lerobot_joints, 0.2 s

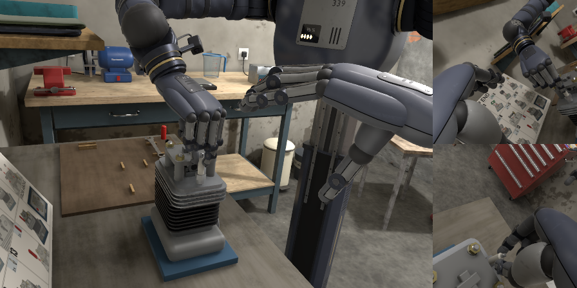R joints 85 26 -95 84 114 -51 -48, 529 10 1069, 0 5 -100, -7 100 5, 0, tips 12 38 124, 16 56 125, 7 44 67, -10 40 59, -21 40 54. L joints 52 36 -27 64 120 -87 -74, 594 196 1165, 3 -65 -76, -4 76 -65, 96, tips 15 12 123, 21 -106 124, 4 -107 125, -13 -107 121, -28 -103 103. Torso joints 835. Base. Camera 895 335 1286, -73 -58 -36, -65 76 7
{"right_j1.pos": 84.6, "right_j2.pos": 26.3, "right_j3.pos": -95.4, "right_j4.pos": 84.1, "right_j5.pos": 114.4, "right_j6.pos": -51.2, "right_j7.pos": -47.6, "right_grip.pos": 0, "right_thumb_x.pos": 12.4, "right_thumb_y.pos": 38.0, "right_thumb_z.pos": 123.6, "right_index_x.pos": 16.0, "right_index_y.pos": 56.4, "right_index_z.pos": 125.2, "right_middle_x.pos": 6.6, "right_middle_y.pos": 44.4, "right_middle_z.pos": 66.9, "right_ring_x.pos": -9.8, "right_ring_y.pos": 40.2, "right_ring_z.pos": 59.4, "right_little_x.pos": -21.2, "right_little_y.pos": 39.8, "right_little_z.pos": 54.0, "left_j1.pos": 51.7, "left_j2.pos": 35.7, "left_j3.pos": -26.8, "left_j4.pos": 63.8, "left_j5.pos": 120.4, "left_j6.pos": -86.7, "left_j7.pos": -73.8, "left_grip.pos": 100, "left_thumb_x.pos": 15.3, "left_thumb_y.pos": 12.4, "left_thumb_z.pos": 122.9, "left_index_x.pos": 21.3, "left_index_y.pos": -105.8, "left_index_z.pos": 124.2, "left_middle_x.pos": 4.4, "left_middle_y.pos": -106.6, "left_middle_z.pos": 125.0, "left_ring_x.pos": -12.6, "left_ring_y.pos": -106.9, "left_ring_z.pos": 121.5, "left_little_x.pos": -27.9, "left_little_y.pos": -103.0, "left_little_z.pos": 103.0, "t1.pos": 834.9, "forward.pos": 0.0, "left.pos": 0.0, "turn_left.pos": 0.0}

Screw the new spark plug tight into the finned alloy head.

{"right_j1.pos": 90.6, "right_j2.pos": 29.6, "right_j3.pos": -104.1, "right_j4.pos": 94.0, "right_j5.pos": 102.2, "right_j6.pos": -36.9, "right_j7.pos": -18.9, "right_grip.pos": 0, "right_thumb_x.pos": 17.8, "right_thumb_y.pos": 53.8, "right_thumb_z.pos": 117.7, "right_index_x.pos": 19.0, "right_index_y.pos": 40.4, "right_index_z.pos": 118.2, "right_middle_x.pos": 6.6, "right_middle_y.pos": 44.4, "right_middle_z.pos": 63.9, "right_ring_x.pos": -9.8, "right_ring_y.pos": 41.2, "right_ring_z.pos": 57.4, "right_little_x.pos": -21.2, "right_little_y.pos": 40.8, "right_little_z.pos": 52.0, "left_j1.pos": 51.9, "left_j2.pos": 35.7, "left_j3.pos": -26.8, "left_j4.pos": 64.0, "left_j5.pos": 120.3, "left_j6.pos": -86.7, "left_j7.pos": -73.5, "left_grip.pos": 100, "left_thumb_x.pos": 15.8, "left_thumb_y.pos": 11.6, "left_thumb_z.pos": 123.5, "left_index_x.pos": 21.3, "left_index_y.pos": -106.0, "left_index_z.pos": 124.3, "left_middle_x.pos": 3.9, "left_middle_y.pos": -106.0, "left_middle_z.pos": 125.4, "left_ring_x.pos": -12.6, "left_ring_y.pos": -106.9, "left_ring_z.pos": 121.5, "left_little_x.pos": -28.1, "left_little_y.pos": -104.7, "left_little_z.pos": 102.5, "t1.pos": 833.1, "forward.pos": -0.2, "left.pos": 0.0, "turn_left.pos": 0.0}
